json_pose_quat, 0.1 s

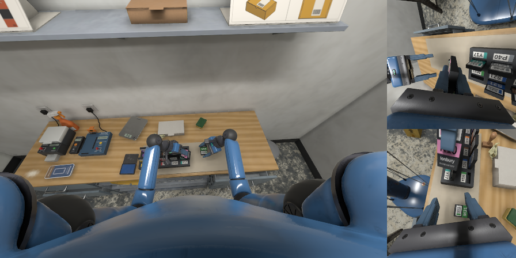R 425 -86 169, -1 58 -81, 94 28 20, 62. L 403 34 200, 0 -62 -78, 24 76 -60, 18. Base. Camera 99 -5 947, 54 -3 -84, -6 -100 0
{"right": {"position": [0.425, -0.086, 0.169], "rotation": [0.178, -0.544, -0.781, -0.249], "gripper": 0.062}, "left": {"position": [0.403, 0.034, 0.200], "rotation": [0.038, 0.112, 0.938, -0.326], "gripper": 0.018}, "base": [0.000, 0.000, 0.000]}

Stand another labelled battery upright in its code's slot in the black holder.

{"right": {"position": [0.445, -0.090, 0.146], "rotation": [0.111, -0.445, -0.864, -0.210], "gripper": 0.059}, "left": {"position": [0.407, 0.078, 0.198], "rotation": [0.063, 0.239, 0.934, -0.257], "gripper": 0.015}}
